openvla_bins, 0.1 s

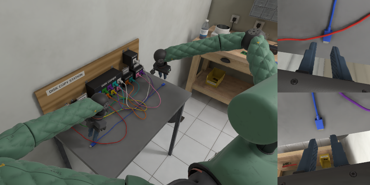R 171 -113 1354, 17 54 83, -81 -40 43, 25. L -236 225 979, -26 87 42, 73 46 -50, 27. Camera 875, 3 -76 -65

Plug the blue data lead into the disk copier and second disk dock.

130 133 132 128 131 130 57 129 130 128 128 125 125 62
